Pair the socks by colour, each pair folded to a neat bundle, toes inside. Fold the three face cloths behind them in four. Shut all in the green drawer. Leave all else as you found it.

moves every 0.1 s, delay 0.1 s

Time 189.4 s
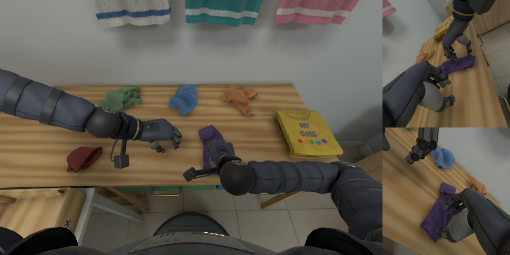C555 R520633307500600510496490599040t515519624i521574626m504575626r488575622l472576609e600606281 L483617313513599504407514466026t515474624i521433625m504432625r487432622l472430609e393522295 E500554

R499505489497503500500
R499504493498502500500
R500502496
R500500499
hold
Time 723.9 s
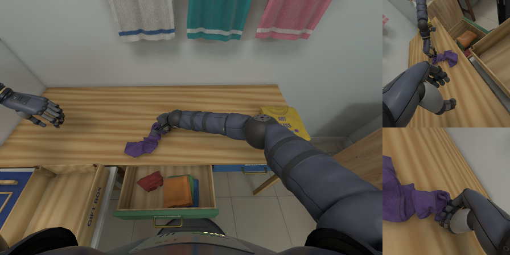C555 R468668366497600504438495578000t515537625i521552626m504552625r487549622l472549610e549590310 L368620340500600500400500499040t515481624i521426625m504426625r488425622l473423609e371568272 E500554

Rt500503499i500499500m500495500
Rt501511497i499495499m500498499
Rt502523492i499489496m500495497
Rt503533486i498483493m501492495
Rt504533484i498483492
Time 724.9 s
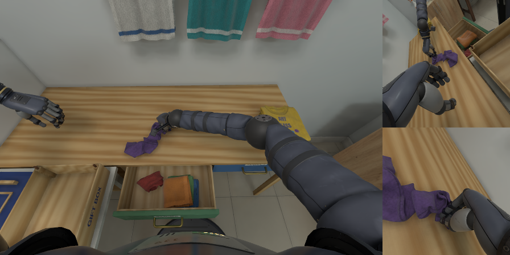C555 R468667365498600504438496578000t514542625i521551626m504550625r487547622l472549609e551590309 L368620340500600500400500499040t515481624i521426625m504426625r488425622l473423609e371568272 E500554

R501483499
R501483500500499500500
R500483500
R501484499500499501500
R501485499
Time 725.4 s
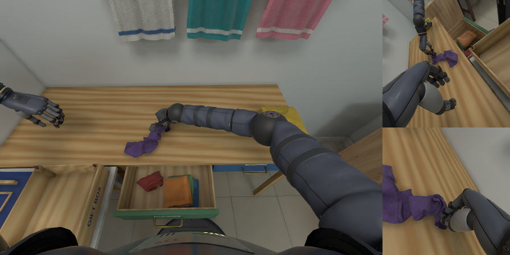C555 R468657365497600504436495577000t514542624i521551626m505550626r487547622l472549609e555587311 L368620340500600500400500499040t515481624i521426625m504426625r488425622l473423609e371568272 E500554

R501487499499499500500
R500489500
R500492500
R500496500
hold
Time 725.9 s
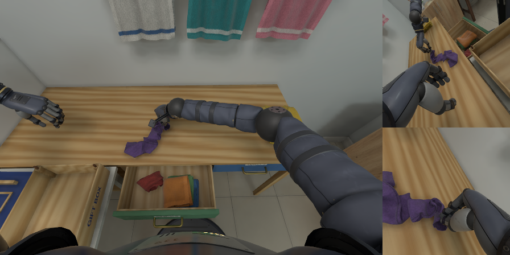C555 R469653365497600503436496576000t514542624i521551626m505550626r487547622l472549609e557585312 L368620340500600500400500499040t515481624i521426625m504426625r488425622l473423609e371568272 E500554

hold
hold
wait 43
R500492499501499501500
R500484499501497501500
R500475499501496501500e508485506
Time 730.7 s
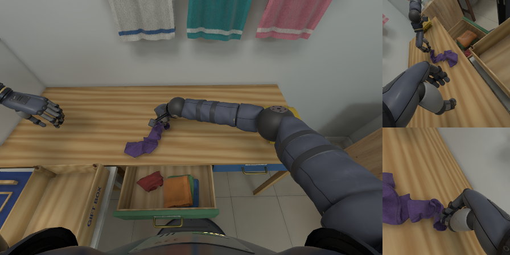C555 R469649365496600504434494575000t514542624i521551626m505550626r487547622l472549609e558583312 L368620340500600500400500499040t515481624i521426625m504426625r488425622l473423609e371568272 E500554

R500470499501496501500
R500468499501495501500
R500468498501495501500
R499468498501495501500
R500468499501495501500
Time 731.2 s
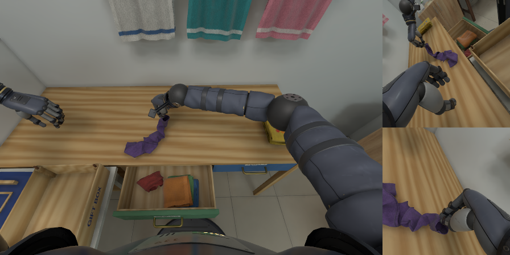C555 R468633364494600506428492569000t514542624i521551626m505551626r487547622l472549609e563575315 L368620340500600500400500499040t515481624i521426625m504426625r488425622l473423609e371568272 E500554

R503468498501494501500e510482504
R506468497501493502500e515481503
R509469497501493502500e517482502
R512471496501492502500
R516473495501491502500
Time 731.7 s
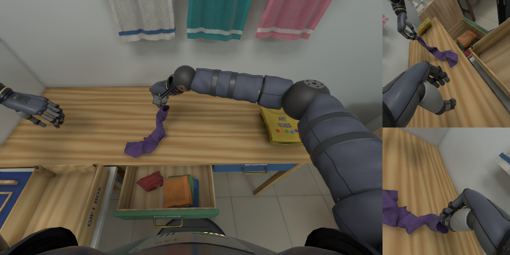C555 R471616363490599508421488559000t514542624i521551626m505551626r487547622l472549609e571566317 L368620340500600500400500499040t515481624i521426625m504426625r488425622l473423609e371568272 E500554

R519475495501490502500
R521475495501490502500
R523477494500490502500
R523477494500490502500
R523477495501490502500
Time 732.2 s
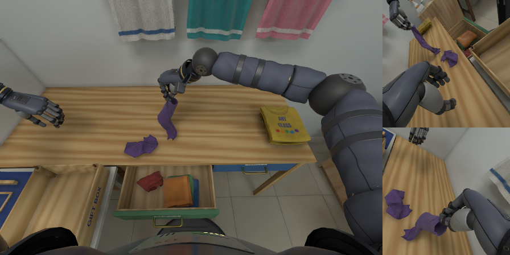C555 R482604360485599507412484544000t514542624i521551626m505551626r487547622l472549609e584561314 L368620340500600500400500499040t515481624i521426625m504426625r488425622l473423609e371568272 E500554

R523478495501490502500
R523479494500490502500m500490495
R525481494500491502500
R527483495500492502500e521497490
R529487495500493501500e520497490
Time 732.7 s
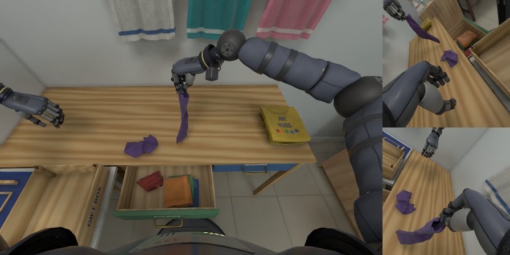C555 R495593357480598506406479528000t514542624i521551626m504550626r487547622l472549609e595560309 L368620340500600500400500499040t515481624i521426625m504426625r488425622l473423609e371568272 E500554

R530490495500493500500t505530485e520498489
R531493496500494500500
R531495496500495501500
R532498496500496500500
R532499496499496500500
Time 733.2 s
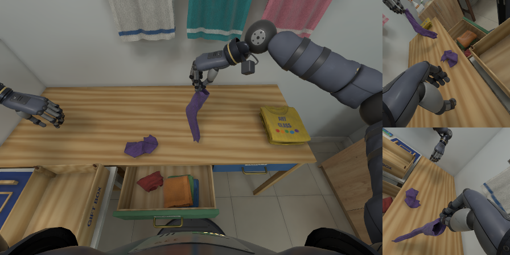C555 R512589354479598505404479518000t514543624i521551626m503550626r487547622l472549609e606561302 L368620340500600500400500499040t515481624i521426625m504426625r488425622l473423609e371568272 E500554

R532499496499496500500
R532499497500497500500
R532499496500497499500
R532498496500496500500e515498486
R532498496500496500500e514496487
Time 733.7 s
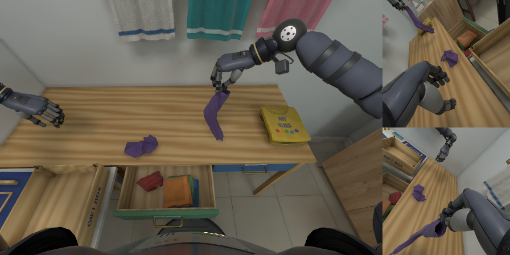C555 R529589352479598503403478512000t514543624i521551626m503550626r487547622l472549609e615562294 L368620340500600500400500499040t515481624i521426625m504426625r488425622l473423609e371568272 E500554

R532499496499496500500
R532499497499496500500
R531498497500496500500
R529499496500497499500
R526499497500497499500
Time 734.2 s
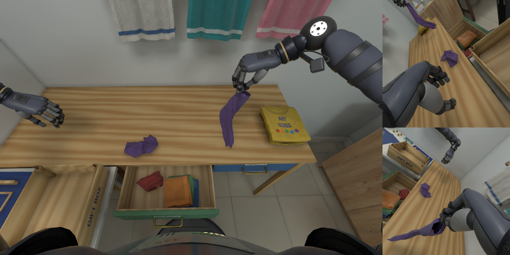C555 R545588350479598502402479505000t514543624i521551626m503550626r487547622l472549609e621562287 L368620340500600500400500499040t515481624i521426625m504426625r488425622l473423609e371568272 E500554

R520499498500497500500
R514499498
R507499499
R502500500
R500500500
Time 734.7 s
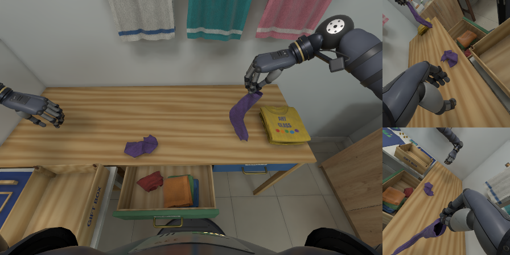C555 R552587349478598501402478503000t514543624i521551626m503550626r487547622l472549609e623562285 L368620340500600500400500499040t515481624i521426625m504426625r488425622l473423609e371568272 E500554

hold
hold
hold
hold
hold
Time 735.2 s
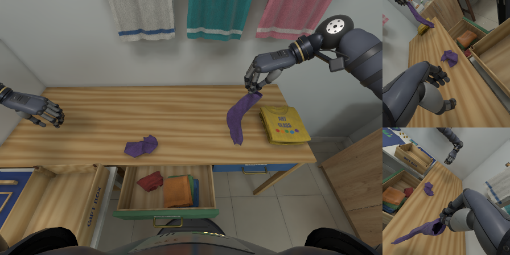C555 R552587349479598501402479503000t514543624i521551626m503550626r487547622l472549609e623562285 L368620340500600500400500499040t515481624i521426625m504426625r488425622l473423609e371568272 E500554

hold
hold
hold
hold
hold
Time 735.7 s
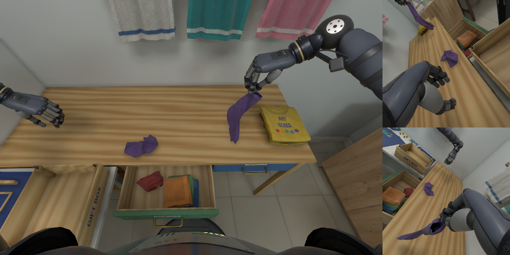C555 R552587349479598501402479503000t514543624i521551626m503550626r487547622l472549609e623562285 L368620340500600500400500499040t515481624i521426625m504426625r488425622l473423609e371568272 E500554

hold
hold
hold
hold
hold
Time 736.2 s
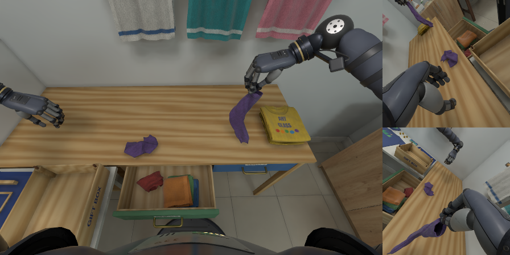C555 R552587349479598501402479503000t514543624i521551626m503550626r487547622l472549609e623562285 L368620340500600500400500499040t515481624i521426625m504426625r488425622l473423609e371568272 E500554

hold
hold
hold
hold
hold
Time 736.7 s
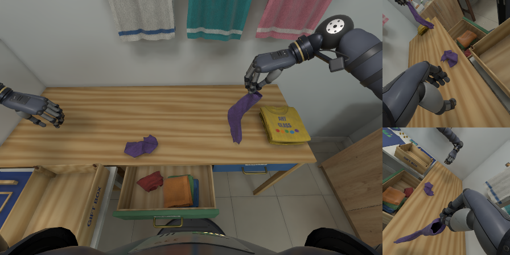C555 R552587349479598501402479503000t514543624i521551626m503550626r487547622l472549609e623562285 L368620340500600500400500499040t515481624i521426625m504426625r488425622l473423609e371568272 E500554

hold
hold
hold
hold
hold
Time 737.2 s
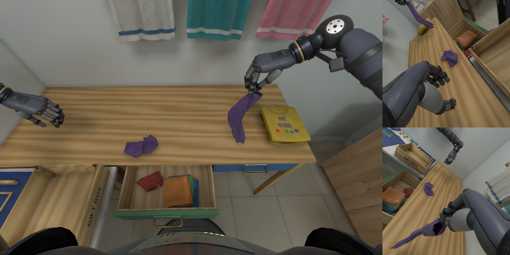C555 R552587349479598501402479503000t514543624i521551626m503550626r487547622l472549609e623562285 L368620340500600500400500499040t515481624i521426625m504426625r488425622l473423609e371568272 E500554

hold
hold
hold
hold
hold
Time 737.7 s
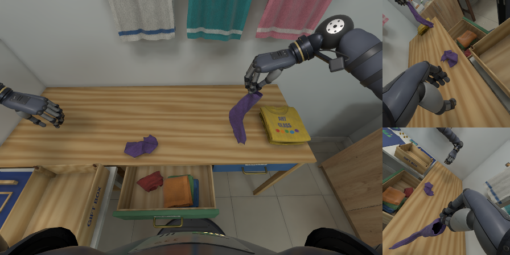C555 R552587349479598501402479503000t514543624i521551626m503550626r487547622l472549609e623562285 L368620340500600500400500499040t515481624i521426625m504426625r488425622l473423609e371568272 E500554

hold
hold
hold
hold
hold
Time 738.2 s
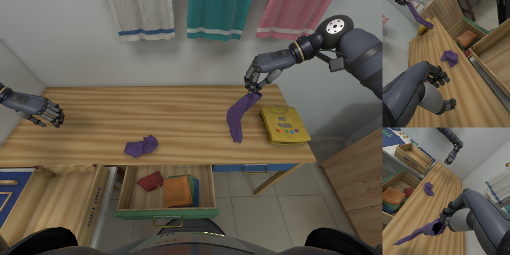C555 R552587349479598501402479503000t514543624i521551626m503550626r487547622l472549609e623562285 L368620340500600500400500499040t515481624i521426625m504426625r488425622l473423609e371568272 E500554

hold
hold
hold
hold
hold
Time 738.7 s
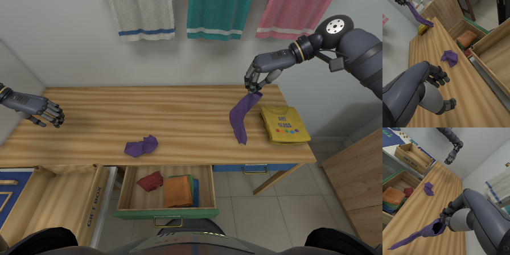C555 R552587349479598501402479503000t514543624i521551626m503550626r487547622l472549609e623562285 L368620340500600500400500499040t515481624i521426625m504426625r488425622l473423609e371568272 E500554

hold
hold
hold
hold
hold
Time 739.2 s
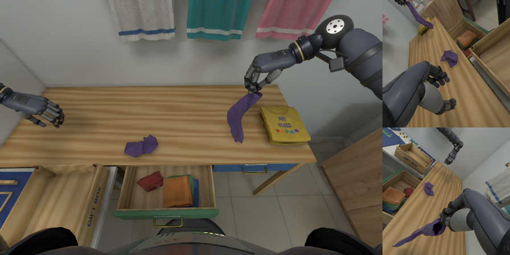C555 R552587349479598501402479503000t514543624i521551626m503550626r487547622l472549609e623562285 L368620340500600500400500499040t515481624i521426625m504426625r488425622l473423609e371568272 E500554

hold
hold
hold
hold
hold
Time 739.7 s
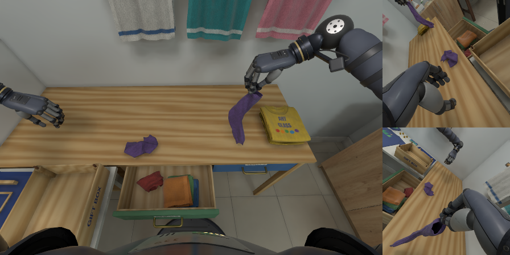C555 R552587349479598501402479503000t514543624i521551626m503550626r487547622l472549609e623562285 L368620340500600500400500499040t515481624i521426625m504426625r488425622l473423609e371568272 E500554

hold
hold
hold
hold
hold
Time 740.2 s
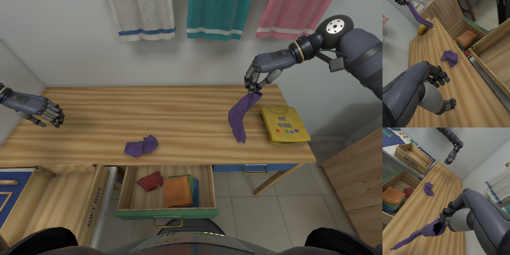C555 R552587349479598501402479503000t514543624i521551626m503550626r487547622l472549609e623562285 L368620340500600500400500499040t515481624i521426625m504426625r488425622l473423609e371568272 E500554

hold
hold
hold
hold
R500500500500501500500
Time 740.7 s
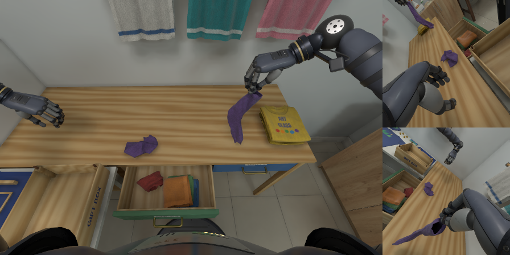C555 R552587349479598501402479503000t514543624i521551626m503550626r487547622l472549609e623562285 L368620340500600500400500499040t515481624i521426625m504426625r488425622l473423609e371568272 E500554

R500500500500502500500
R501500500500504499500
R501500500500505499500
R501500500499506500500
R501501500499506500500
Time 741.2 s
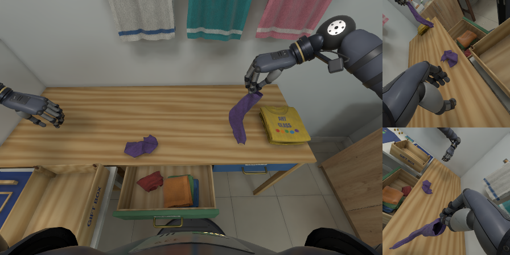C555 R552588350479598502403479510000t514543624i521551626m503550626r487547622l472549609e624561283 L368620340500600500400500499040t515481624i521426625m504426625r488425622l473423609e371568272 E500554

R501501500500506500500
R500500500500506500500
R500500500500505499500e503496496
R501500501500505499500
R500500500500506500500
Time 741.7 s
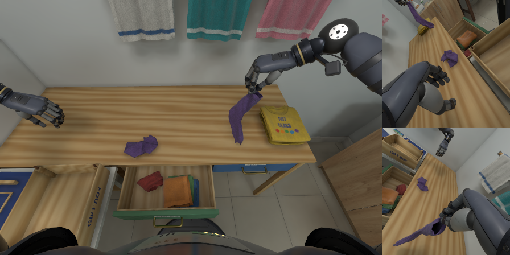C555 R552588350481598504404480520000t514543624i521551626m503550626r487547622l472549609e626561281 L368620340500600500400500499040t515481624i521426625m504426625r488425622l473423609e371568272 E500554

R500501500500506500500
R501501500500506499500
R501500500500506500500
R501500500500505500500
R500500500500505500500
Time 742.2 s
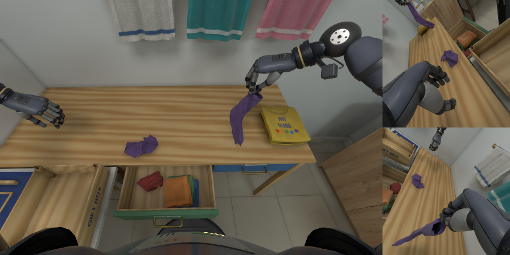C555 R553589350482598505407481531000t514543624i521551626m503550626r487547622l472549609e628560278 L368620340500600500400500499040t515481624i521426625m504426625r488425622l473423609e371568272 E500554

R500500500500506499500
R501500501500506499500
R501500501499506500500
R500500500499506500500
R500500500500505499500
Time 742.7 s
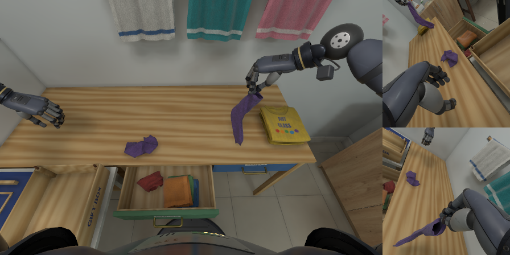C555 R553589350483598506410482541000t514543624i521551626m503550626r487547622l472549609e629559277 L368620340500600500400500499040t515481624i521426625m504426625r488425622l473423609e371568272 E500554

R501501500500505499500
R501501500500506500500
R500500500500506500500
R500500500500506500500
R501500500500506499500
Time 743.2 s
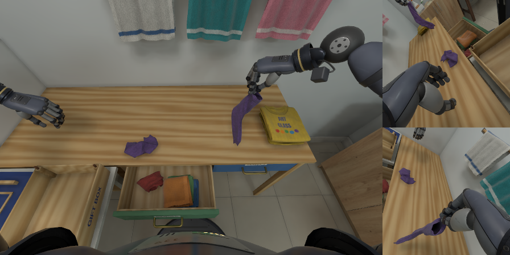C555 R553589351484598508415483550000t514543624i521551626m503550626r487547622l472549609e630559275 L368620340500600500400500499040t515481624i521426625m504426625r488425622l473423609e371568272 E500554

R501500501500506499500
R500500501500505500500
R500501500499505500500
R501501500499506499500
R500500500500506499500
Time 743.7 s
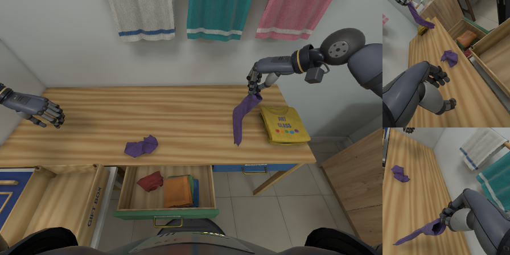C555 R553589351487599509420484558000t514543624i521551626m503550626r487547622l472549609e630558274 L368620340500600500400500499040t515481624i521426625m504426625r488425622l473423609e371568272 E500554

R500500500500506500500e502496497
R501500500500506500500
R501500500500505499500
R500501500500505499500
R500500501500506500500
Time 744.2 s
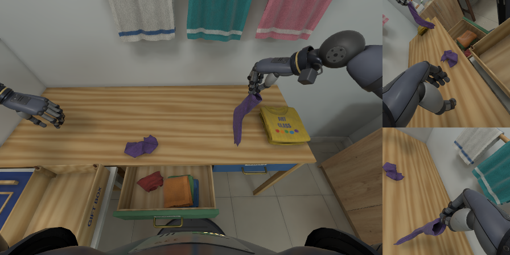C555 R553590351488599510427485566000t514544624i521551626m503550626r487547622l472549609e631557273 L368620340500600500400500499040t515481624i521426625m504426625r488425622l473423609e371568272 E500554

R501500501500506500500
R501500500500506499500
R500500500500506499500
R500500500500505500500
R500501500499505500500
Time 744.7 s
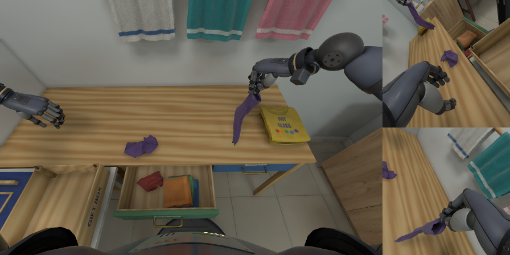C555 R554590352490599511434485574000t514544624i521551626m503550626r487547622l472549609e631557273 L368621340500600500400500499040t515481624i521426625m504426625r488425622l473423609e371568272 E500554

R501501500499505499500
R500500500500503499500
R500500500500502500500
hold
R500500500500501500500
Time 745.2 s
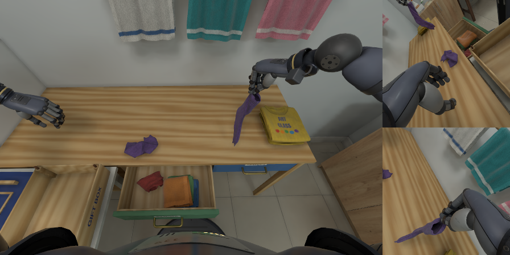C555 R554590352491599510438486577000t514544624i521551626m503550626r487547622l472549609e631556273 L368621340500600500400500499040t515481624i521426625m504426625r488425622l473423609e371568272 E500554

hold
hold
hold
hold
hold
hold
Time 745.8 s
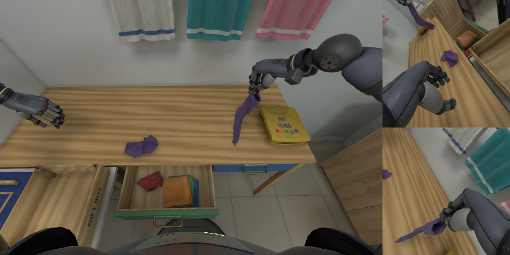C555 R554590352491599511439486578000t514544624i521551626m503550626r487547622l472549609e631556273 L368621340500600500400500499040t515481624i521426625m504426625r488425622l473423609e371568272 E500554

hold
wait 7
R499505500
R497510500
R494515500
R491518501
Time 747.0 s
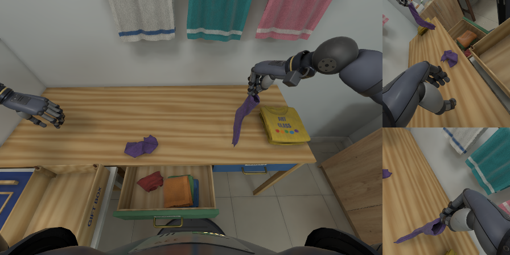C555 R553593352491599510439486578000t514544624i521551626m503550626r487547622l472549609e630558274 L368620340500600500400500499040t515481624i521426625m504426625r488425622l473423609e371568272 E500554

R487518500500500499500
R484516500
R483515500499500499500e493503512
R483514500499500499500
R484514500500500498500
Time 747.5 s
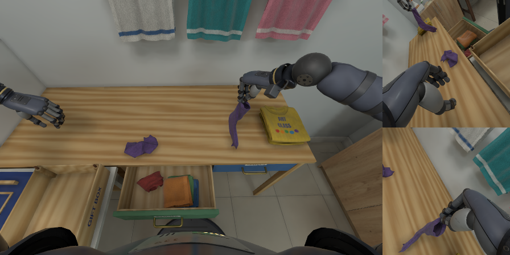C555 R546602352493599509438488578000t514544624i521551626m503550626r487547622l472549609e627560280 L368620340500600500400500499040t515481624i521426625m504426625r488425622l473423609e371568272 E500554

R483515499499500498500
R483515499499500498500
R484515500499500497500
R484516500
R484515500500500498500
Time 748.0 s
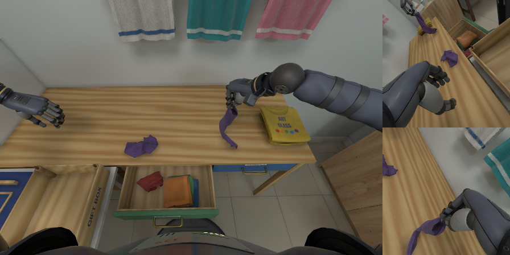C555 R537610352497600508438492578000t514544624i521551626m503550626r487547622l472549609e621564287 L368620340500600500400500499040t515481624i521426625m504426625r488425622l473423609e371568272 E500554

R484515500500500498500
R484515500499500497500
R483516499499500497500
R483515500
R484515500500501498500e486506512
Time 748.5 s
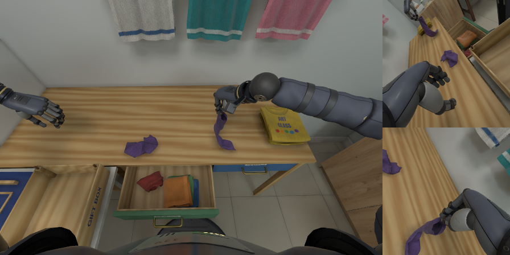C555 R528618352501600506437496578000t514544624i521551626m503550626r487547622l472549609e614569293 L368620340500600500400500499040t515481624i521426625m504426625r488425622l473423609e371568272 E500554

R484515500499501497500
R483515500499500497500
R483515499
R484515499500500498500
R484515499499500497500
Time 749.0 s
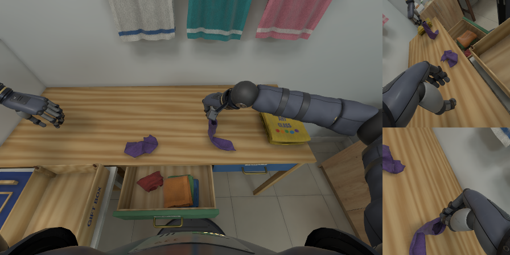C555 R519626352505600505438499578000t514544624i521551626m503550626r487547622l472549609e606573299 L368620340500600500400500499040t515481624i521426625m504426625r488425622l473423609e371568272 E500554

R483515500499500497500
R483515500500500497500
R483516500500500496500
R484515500499500496500
R484515500499500496500
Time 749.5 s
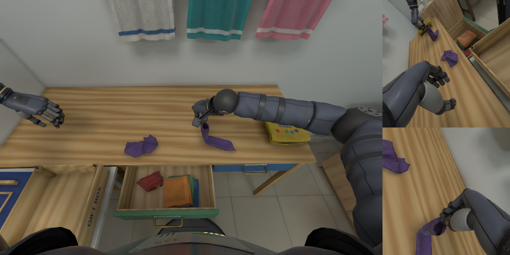C555 R511634352512599504438504578000t514544624i521551626m503550626r487547622l472549609e595578305 L368620340500600500400500499040t515481624i521426625m504426625r488425622l473423609e371568272 E500554

R483515500500500496500
R483515499500501496500e479505508
R483515499500501496500
R483515500500500496500
R483516499499500496500
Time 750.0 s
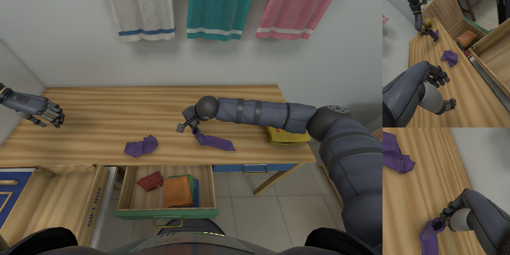C555 R502643352519598502439510579000t514544624i521551626m503550626r487547622l472549609e584581309 L368620340500600500400500499040t515481624i521426625m504426625r488425622l473423609e371568272 E500554

R484515500499500496500
R484515500500500496500
R483515500500500496500
R483515499500500496500
R483515500500500496500
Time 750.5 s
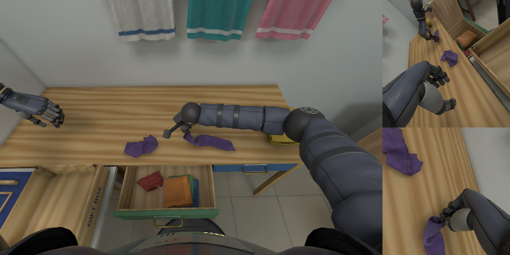C555 R493651352526597501440515578000t514544624i521551626m503550626r487547622l472549609e571585311 L368620340500600500400500499040t515481624i521426625m504426625r488425622l473423609e371568272 E500554

R483515500500500495500
R483515500500500495500
R483515499500500494500
R485514499500500494500e471502500
R486512499500500495500
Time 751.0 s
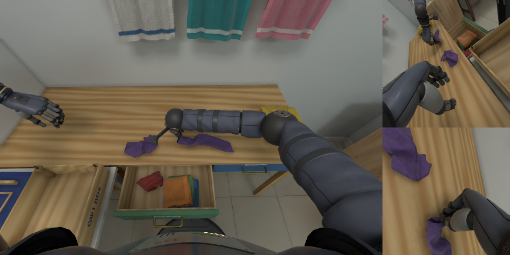C555 R485659351536593500442522578000t514544624i521551626m503550626r487547622l472549609e556588311 L368620340500600500400500499040t515481624i521426625m504426625r488425622l473423609e371568272 E500554

R489509500500500496500
R493507500500500497500e485507495
R497504500
hold
hold
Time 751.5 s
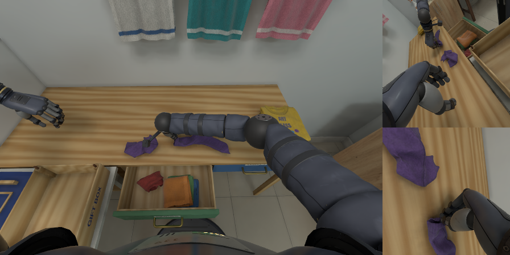C555 R481663351541591500443525578000t514544624i521551626m503550626r487547622l472549609e549590309 L368620340500600500400500499040t515481624i521426625m504426625r488425622l473423609e371568272 E500554

hold
hold
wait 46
R498500499500500499500
R495501498500499499500e494506496
R493502496499498499500e493508495
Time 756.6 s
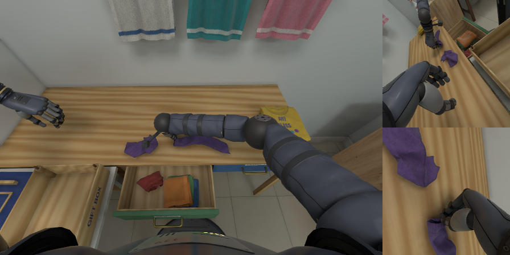C555 R479663351541591500443525578000t514544624i521551626m503550626r487547622l472549609e548591309 L368620340500600500400500499040t515481624i521426625m504426625r488425622l473423609e371568272 E500554

R493503495499497498500e491507495
R491503495499497498500e489504496
R491503496499497498500
R492503496499498498500
R492504496499498498500
